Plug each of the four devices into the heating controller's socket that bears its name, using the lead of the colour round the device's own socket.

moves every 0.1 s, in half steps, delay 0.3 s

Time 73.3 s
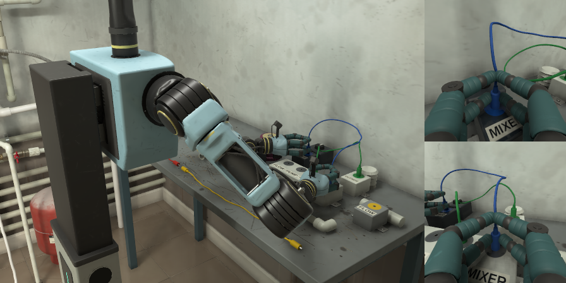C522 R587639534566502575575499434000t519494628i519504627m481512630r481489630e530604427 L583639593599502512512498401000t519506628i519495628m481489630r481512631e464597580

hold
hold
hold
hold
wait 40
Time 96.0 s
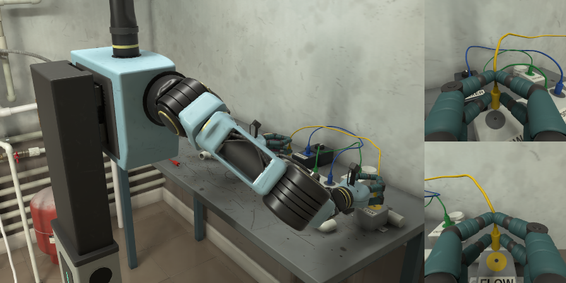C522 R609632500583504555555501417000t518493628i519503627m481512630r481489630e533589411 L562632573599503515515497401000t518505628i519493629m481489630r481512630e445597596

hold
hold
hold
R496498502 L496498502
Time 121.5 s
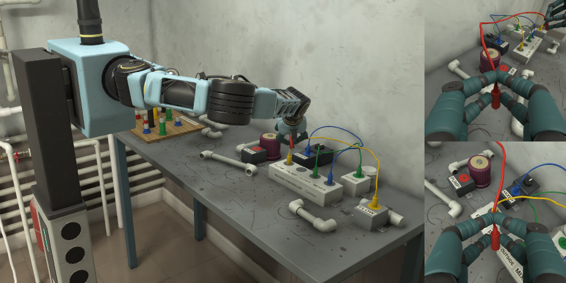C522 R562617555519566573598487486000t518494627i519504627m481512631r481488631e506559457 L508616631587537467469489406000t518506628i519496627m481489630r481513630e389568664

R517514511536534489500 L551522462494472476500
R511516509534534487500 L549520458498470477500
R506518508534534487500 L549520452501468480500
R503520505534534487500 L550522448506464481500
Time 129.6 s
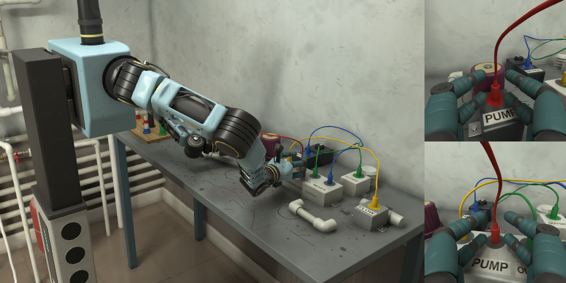C522 R564638553572503569569500428023t518480631i519520631m481520631r481480631e509580468 L529638603595504532532501405024t519520631i519480631m481480631r481520631e429599631

R447468439495498506500 L381462507495500512500
R457464445494498508500 L386456524494498516500
R469464450494498508500 L395454537494498516500
R480466459493500505500 L413456544496498515500e437456565
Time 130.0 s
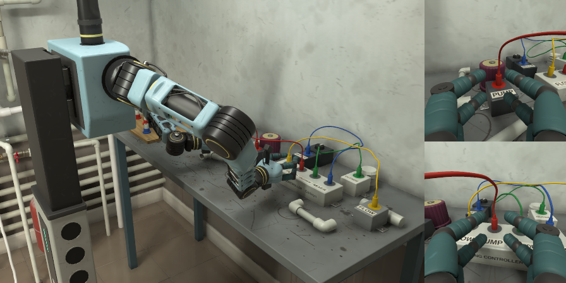C522 R555634543572507569569500428023t518480631i519520631m481520631r481480631e504574457 L511633602595509531531501405024t519520631i519480631m481480631r481520631e420598640

R487472468495500503500 L428462544
R493478478497500503500 L449470538
R496484486 L465480528499500502500
R496490492 L480488517
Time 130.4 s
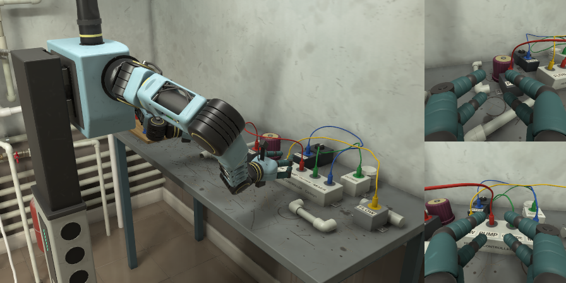C522 R552629536572511569569500428023t518480631i519520631m481520631r481480631e497568448 L498627607593516532532501405024t519520631i519480631m481480631r481520631e409592651

L488494508500500500500
hold
L497498500
hold
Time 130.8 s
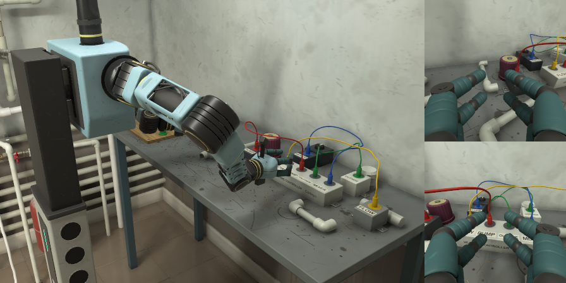C522 R551628535572512569569500428023t518480631i519520631m481520631r481480631e495566446 L494625611593517531532501405024t519520631i519480631m481480631r481520631e404589655

hold
hold
hold
hold
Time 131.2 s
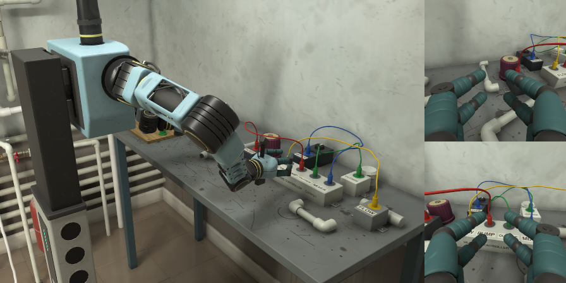C522 R551628535572512569569500428023t518480631i519520631m481520631r481480631e495566446 L494625611593517532532501405024t519520631i519480631m481480631r481520631e404589655

hold
hold
hold
hold
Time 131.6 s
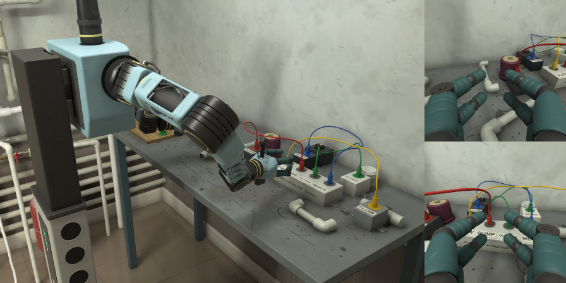C522 R551628535572512569569500428023t518480631i519520631m481520631r481480631e495566446 L494625611593517532532501405024t519520631i519480631m481480631r481520631e404589654

done
